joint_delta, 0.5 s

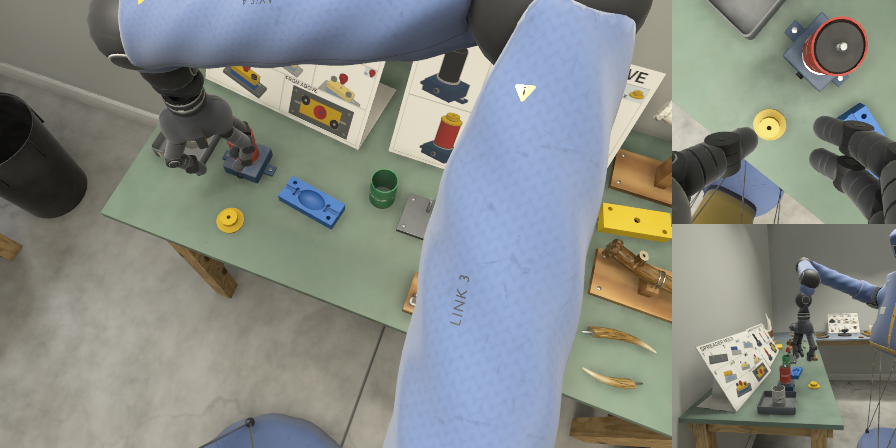R joints 116 6 -111 104 -66 20 -113, 668 149 167, 1 1 -100, 50 -86 0, 45, tips 0 -34 176, 15 34 178, -15 34 178. Torso joints 628. Base. Camera 285 -169 901, 38 10 -92, 21 -98 -2

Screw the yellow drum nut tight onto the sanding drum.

R445489474544530431547505t500497500i500502500m500502500 B500500500
